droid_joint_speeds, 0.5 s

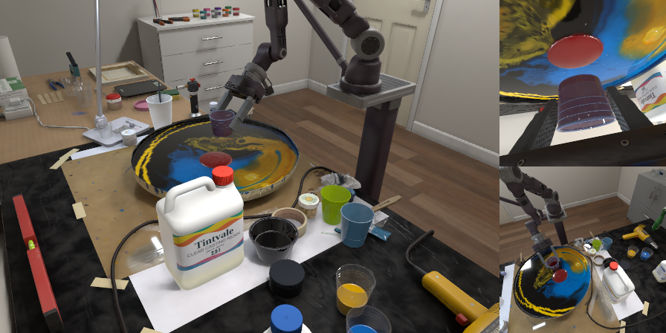R joints 35 45 9 141 -37 -50 -11, 533 -118 174, 74 20 -64, -26 96 0, 66. Camera 1011 755 621, -47 -72 -51, -84 54 0

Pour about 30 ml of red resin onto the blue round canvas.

done
